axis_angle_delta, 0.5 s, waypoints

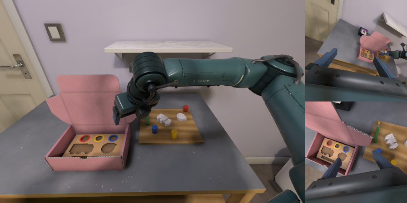R 460 -92 156, 52 11 -85, 21 -98 0, 94. L 348 366 339, 75 -40 -53, -32 -92 24, 110. Base. Head -21 31. Camera 113 -32 416, 80 -31 -51, -36 -93 0

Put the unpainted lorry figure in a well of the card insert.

right position: 3.7 -10.8 -4.9; rotation: 0.19 -0.65 0.74 10.6; gripper: 7.4
left position: 0.0 0.0 0.0; rotation: 0.58 0.49 0.65 0.1
base: 0.0 0.0 0.0
head: 0.1 0.0
